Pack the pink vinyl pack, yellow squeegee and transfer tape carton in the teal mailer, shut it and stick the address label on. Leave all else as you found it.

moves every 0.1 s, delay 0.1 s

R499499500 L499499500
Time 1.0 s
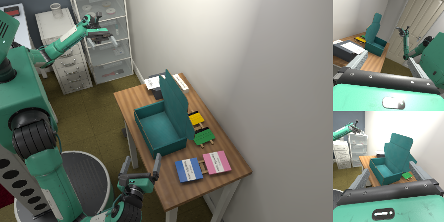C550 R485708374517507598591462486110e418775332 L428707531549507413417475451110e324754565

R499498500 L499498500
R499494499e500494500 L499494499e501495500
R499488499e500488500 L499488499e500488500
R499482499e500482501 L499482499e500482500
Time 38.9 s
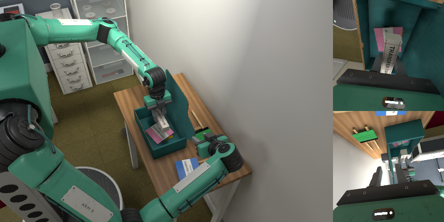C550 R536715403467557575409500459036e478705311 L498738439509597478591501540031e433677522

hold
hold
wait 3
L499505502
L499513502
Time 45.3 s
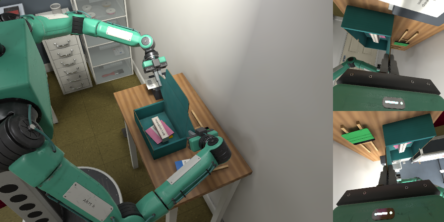C550 R530725415467557575409500459002e475711317 L500726481533557425591500541002e392683546

R499499500500502500500 L499499499500498500500
R498499499500505500500 L498499498500496500500
R496499499500509500500 L496500498500491500500
R494500498499514500500 L495500497501486500500
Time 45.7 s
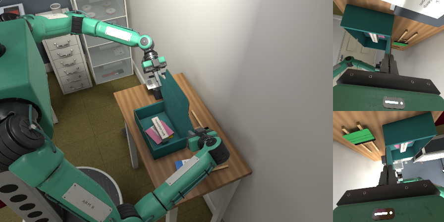C550 R530725415470557577407500464002e474711316 L500726480536557427590500545002e391683546

R493500498499517500500 L493500496501482500500
R492500499499519500500 L493500496501481500500
R492500499499519500500 L494500496501481500500
R493500500499519500500 L495501495501481500500
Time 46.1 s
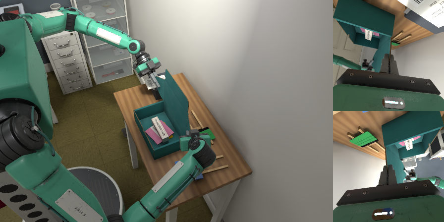C550 R527725414491557582401500488002e466715309 L497726479554557438575500566002e384680549

R493500500499519500500 L496501495500481501500
R493501501499520501500 L496501494500481501500
R493501501499519501500 L496501494501481501500
R493501502499519501500 L496501493501481500500
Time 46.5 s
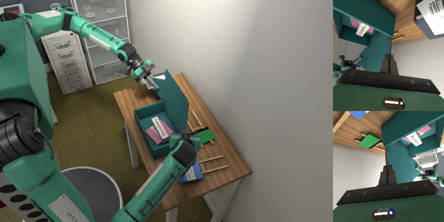C550 R524724414517556581402500520002e454720303 L495725477571557458551500586002e378683549

R493502502499519500500 L497501493501481500500
R493502503498519500500 L498501493500481500500
R493502503498518501500 L499501493500481501500
R493503504499518501500 L499501493500481501500
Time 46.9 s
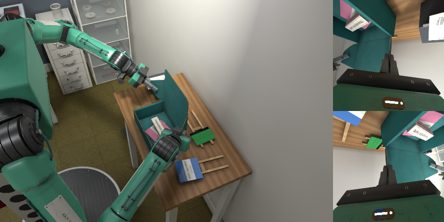C550 R522724415537556574410501544002e447725305 L494725474579557477528500596002e376694543

R493503504499518501500e474520530 L500501493501481500500
R493503505499518500500 L500501493501481500500
R493503505499518501500 L500501493500481500500
R494504506499518501500 L500501493500482501500e515526470
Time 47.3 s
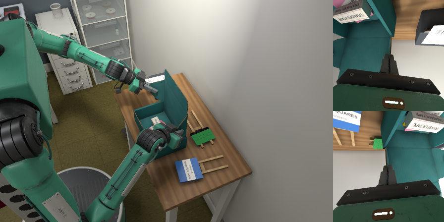C550 R519724416556556561426501567002e435733317 L494726472583556500500500600002e377708532

R494504506499518501500 L501501493500482501500e518523469
R494504507500518501500 L501501493500481501500e519522467
R494505507500518500500 L501501493500481500500
R493506506501517498500 L500502492501482498500
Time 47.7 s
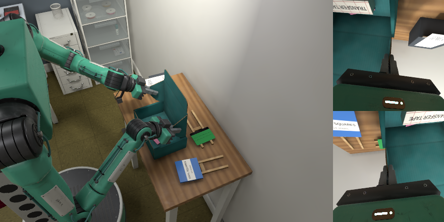C550 R517724418573555541451500587002e421739337 L494726469580555526468500595002e385721515

R492508504503513494500 L497504493503487494500
R490510501505506489500 L493506493505493489500
R488512498506501486500 L490508494507498486500
R488513497506500484500 L489509494507500485500
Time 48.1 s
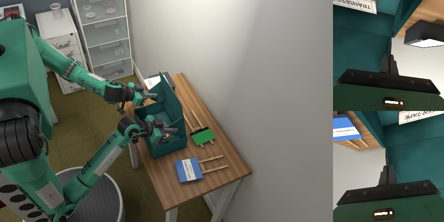C550 R514726418585539535463499593002e405740339 L492728467583539540456501590002e381727507

R489514497506500484500 L490510494508500484500e482503500
R490514497506500484500 L491510494508500484500
R491513498505499487500 L493509495507501487500
R492511499503499490500 L495507496505501490500
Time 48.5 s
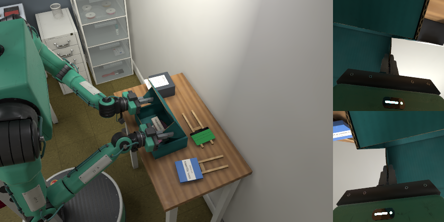C550 R511730417592513537463497593002e387738340 L488732465589514543456502590002e374728506

R494509500501499495500 L497504497503501495500
hold
hold
hold
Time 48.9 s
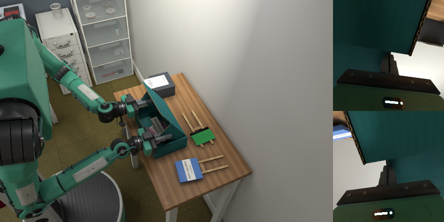C550 R510731416592507538462497593002e382737344 L488733465590508544456502590002e372728506

R498504501498500501523
hold
hold
L499500499
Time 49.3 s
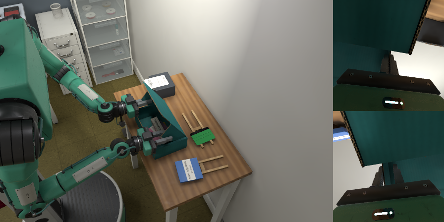C550 R510732417592508537463498593025e381736344 L488733464590509543457502590002e373728506

R495500498
R487498495
R478496491498497501500
R470494487496493502500
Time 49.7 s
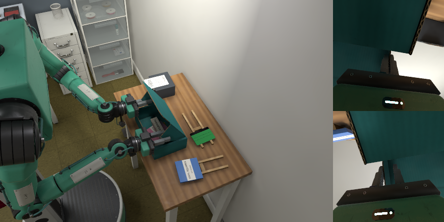C550 R505731415592510539461499592025e379736340 L488733464590509542457502590002e372728506

R471493486493488504500
R479492489491486505500
R489492492490485505500e562491424
R495492494489485505500e570485433
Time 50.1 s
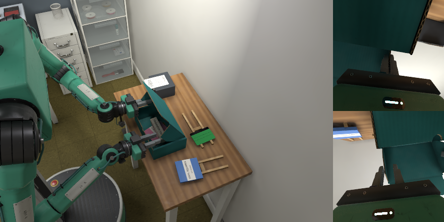C550 R496729411584519551447505585025e387734316 L488733464590509543457502590002e372728506

R499491494488485505523e572479443
R501489494488485505500
R505488495488485505500
R509487495487486504500
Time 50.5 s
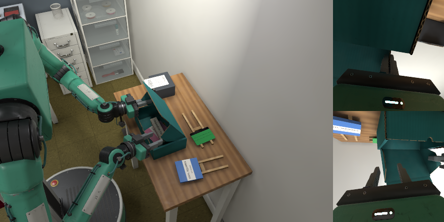C550 R495726408569534563429514569048e415726292 L488733464590509543457502590002e372728506

R513485495487486503500
R516483496487487503500
R519481497486487503500
R521480498486487503500
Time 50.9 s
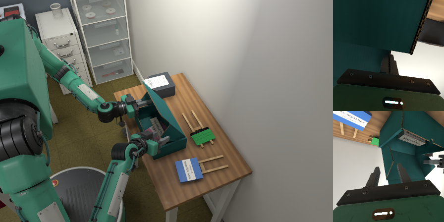C550 R501720407554550567417523551048e443711281 L488733464590509543457502590002e372728506

R522480499487486503500
R522479501487486504500
R520479504487486504500
R518480508488486504500
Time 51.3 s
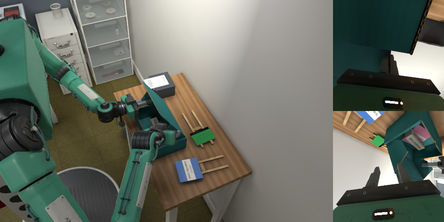C550 R511712407539565565408527528048e465695281 L488733464590509543457502590002e372728506

R514481512488486504500
R510482516489485504500
R504483521489484504500
R498486525489484504500
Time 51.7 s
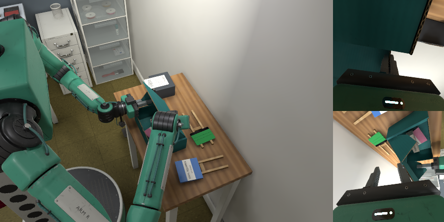C550 R517705412522578559403525503048e480687290 L488733464590509543457502590002e372728506

R493488529490485503500
R489490533490485504500
R486492534490484504500
R484493534490484504500
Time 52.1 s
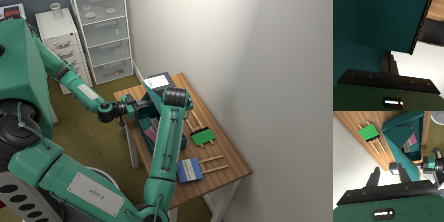C550 R513700426503588548405517473048e494683313 L488733464590509543457502590002e372728506

R484495529491487503500
R487497521494491502500
R492498511497495502500
R497498504499498501500
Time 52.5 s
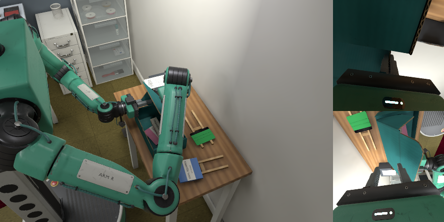C550 R508699435494592539409511459048e498681326 L488733464590509542457502590002e372728506

hold
hold
R495500497
R489502494
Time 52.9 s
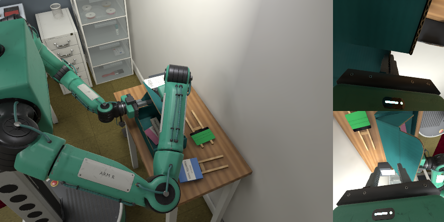C550 R508699436493592538410510458048e499680328 L488733464590509542457502590002e372728506

R483505490
R479509489500501500500
R479515490
R481521492
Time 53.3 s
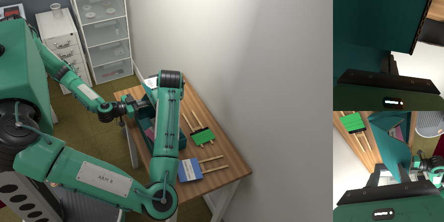C550 R500702432494592539409511459047e496683322 L488733464590508542457502590002e372728506

R486526494 L500499501500499501500
R492529496 L500499501
R499530499
R504528502
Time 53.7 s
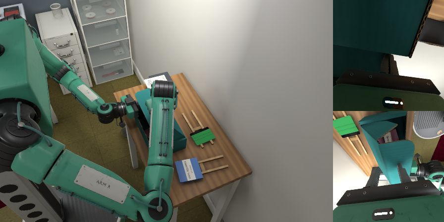C550 R497712430493592539409511459048e493688319 L488733464590506542457502590002e372728506

R506522503
R506515503
R504508501
hold
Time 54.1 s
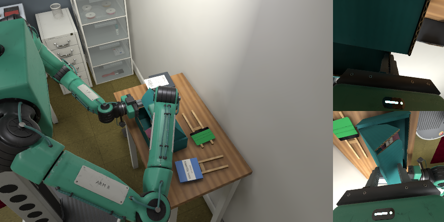C550 R499718431493592539409510459048e492690319 L488733464590508543457502590002e372728506

R500503500
hold
hold
R500502500 L499499500500500501518
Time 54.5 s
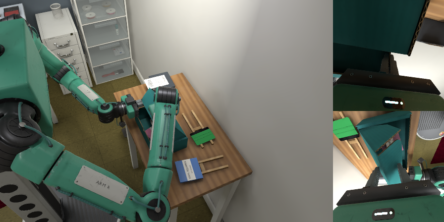C550 R499718431493592539409510459048e492690319 L488733464590508543457502590002e372728506

hold
hold
hold
L498499499
L490499495
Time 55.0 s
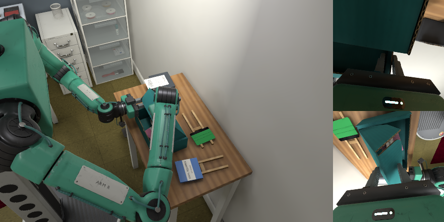C550 R499719431493592539409510459048e492690319 L488733464590509543457501590020e372728506

L480498490
L465497484e481503497
L454496480502500500500e475503497
L448497481505501502500e471501500
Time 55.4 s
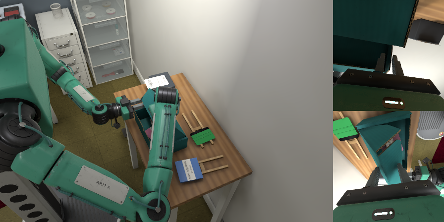C550 R499719431493592538409510459048e492690319 L480732460590509543457501590020e367729505

R500501500500500498500 L451499487509501504500e472497504
R498503499501500496500 L463502498514502507500
R495507497502500493500 L476504507517503508500
R491512496504500489500 L486504514518503509500
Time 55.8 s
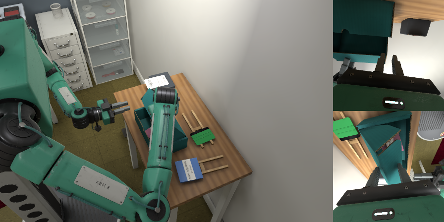C550 R499719431495592539410512459048e492690319 L461732455590509542459488590020e356728507

R489516494506500485500 L491503517518503509500
R488518494508500482500 L495501520517503508500
R488519494508500482500 L497500522517503508500e500483525
R489521495507500482500 L500498523518503509500
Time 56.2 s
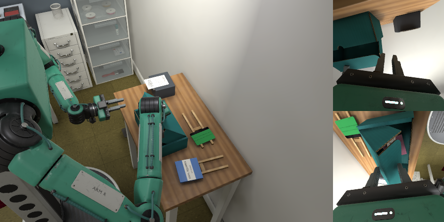C550 R494725429516586548415537462049e484696309 L456734463591510540468457584020e352720518

R491521495507500482500 L502498524518504509500
R491522495506500484500 L504499525517504509500
R491520496504499489500 L506501525517503509500
R492513496500499501500 L508502524517503508500
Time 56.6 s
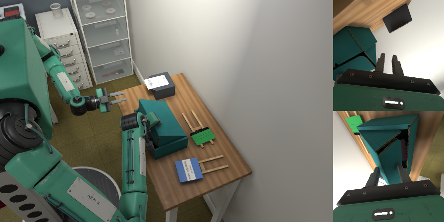C550 R491732427533576556425557466049e477702303 L457733472592512538478436573020e352714526

R493507497495500512504 L509504523517504508500
R494504497492501517500 L510507523517504509500e507482518
R493505497492500518500 L511508523517504509500
R492509497492500518500 L512509522518504509500
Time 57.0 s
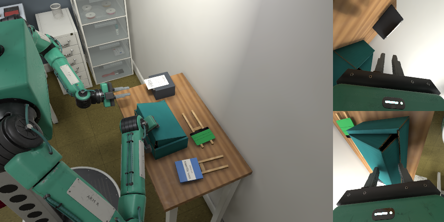C550 R488737426522583551418544463053e479700305 L462736483592514536492416553020e355705535

R492513497493500517500 L512510521518504509510
R493517497494500515500 L513510520517504509500
R495518497495500511500 L514511521517504509500
R497514498497500507500 L515512520517504509500
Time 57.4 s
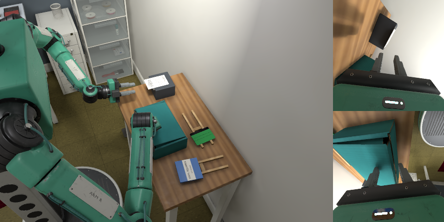C550 R485742425504590543411523460053e480700307 L467740491592517535505406533030e357702538

R498508499498500504500 L514511519516504509500
L510508514512503507500e510493506
R498504499 L506505510508501504500
L503502504504501502500
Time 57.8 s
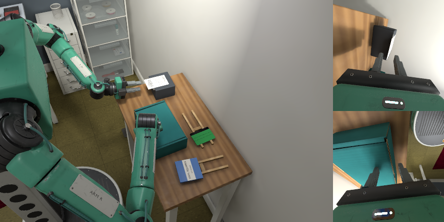C550 R485745425498591540410516459053e481701309 L473745500592520534518402509030e361698541

hold
hold
R500490499 L507500502
R504478499500500502500 L514500505
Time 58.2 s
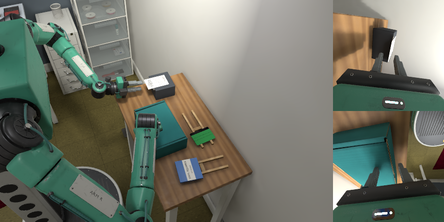C550 R485745425498591540410516459053e481700309 L473745501592521534520402507030e361698541

R521474501502500506500 L521499507
R535480501503500510460 L522499508
R543485500504500511460 L517499506
R542488500504499510460 L510499503
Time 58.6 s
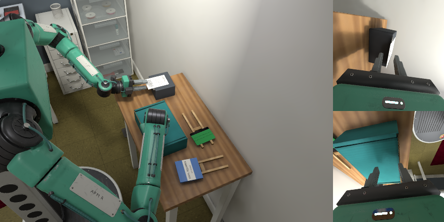C550 R495736425489590542409508459043e485695309 L482746504592521534519402507030e366699540

R531491500503499508468
R519493500502500505500 L500499500
R508497500
hold
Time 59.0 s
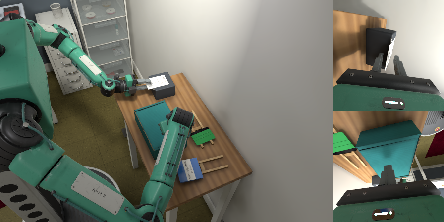C550 R507733425480587545409500459000e487694312 L484746505592521534520402507030e366699540

R499500499500500500500
hold
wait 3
L499499499500500500470
hold
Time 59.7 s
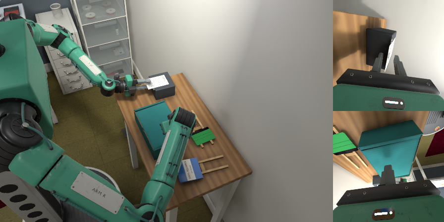C550 R507733425479587545409500459000e487694312 L484746505592521534520402507030e366699540

hold
hold
hold
L498499499
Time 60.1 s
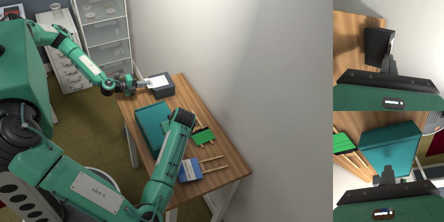C550 R507733425479587545409500459000e487694312 L484745505592520534518402507000e366699540

L498493499
L497483499e501491506
L496475498e501489507
L497473494500499500500e502492505
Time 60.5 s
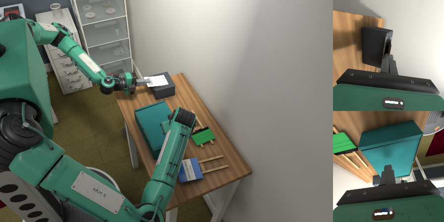C550 R507733425479587545409500459000e487694312 L483741505592521534519402507000e366698542

L499475488e505498501
L502482475e512509494
L504490462500499500500e520520485
L505496451e526528476
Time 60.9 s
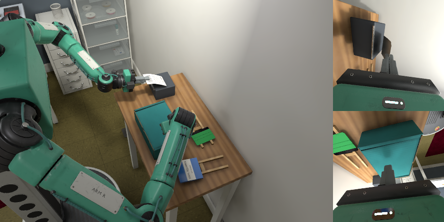C550 R507733425479587545409500459000e487694312 L484732497591521535520402508000e368697542

L506499446500498500500e528533469
L506501444e529534464
L506500445500498499500e528532462
L506500446e528529460
